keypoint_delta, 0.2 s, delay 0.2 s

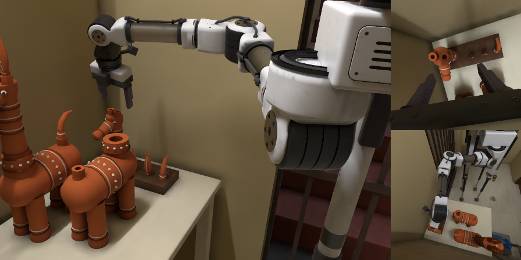R -220 350 952, 4 95 31, 90 11 -43, 82. Base. Camera 630, 2 42 91, 100 -5 0

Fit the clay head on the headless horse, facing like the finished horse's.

R460528539497511477513491518 B500500500
